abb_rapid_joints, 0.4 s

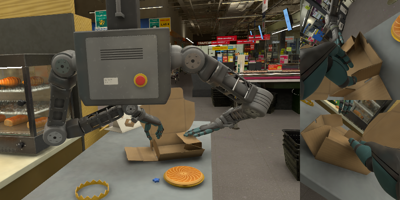R joints 5 57 -26 84 116 -69 -100, 402 -331 854, 1 30 -95, 5 95 30, 29, tips 55 104 74, 27 144 97, 4 152 104, -18 145 98. L joints 8 25 -69 132 1 -68 1, 261 -76 944, 29 -2 -96, -32 94 -11, 25, tips 15 -27 124, 21 -67 125, 5 -66 125, -13 -67 122. Torso joints 455. Base. Camera -947 -169 1344, 98 9 -17, 8 -100 -4
T_ROB_R: MoveAbsJ [5.4,57.4,-26.4,83.8,115.9,-69.2,-100.3], vmax, fine, tool0;
T_ROB_R: g_MoveTo 29.0;
T_ROB_R: Set_thumb [55.5,103.9,74.5];
T_ROB_R: Set_index [26.6,143.9,96.5];
T_ROB_R: Set_middle [4.2,151.9,104.1];
T_ROB_R: Set_ring [-17.7,144.8,97.8];
T_ROB_L: MoveAbsJ [8.4,24.8,-68.6,131.9,1.1,-68.1,0.6], vmax, fine, tool0;
T_ROB_L: g_MoveTo 24.9;
T_ROB_L: Set_thumb [15.1,-26.7,124.1];
T_ROB_L: Set_index [20.8,-66.7,125.3];
T_ROB_L: Set_middle [4.5,-66.5,124.7];
T_ROB_L: Set_ring [-12.8,-67.2,121.9];
Set_torso [454.9];
Set_base [0.0,0.0,0.0];

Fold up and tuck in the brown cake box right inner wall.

T_ROB_R: MoveAbsJ [5.6,57.6,-26.7,84.0,115.2,-68.9,-99.8], vmax, fine, tool0;
T_ROB_R: Set_thumb [55.6,103.7,73.8];
T_ROB_R: Set_index [26.5,142.9,96.5];
T_ROB_R: Set_middle [4.3,152.2,99.7];
T_ROB_R: Set_ring [-17.8,144.7,98.0];
T_ROB_L: MoveAbsJ [7.6,25.9,-68.8,126.8,0.6,-61.7,0.7], vmax, fine, tool0;
T_ROB_L: Set_thumb [15.1,-26.9,124.1];
T_ROB_L: Set_middle [4.6,-66.6,124.7];
T_ROB_L: Set_ring [-12.8,-67.1,121.9];
Set_base [-0.2,0.0,0.0];
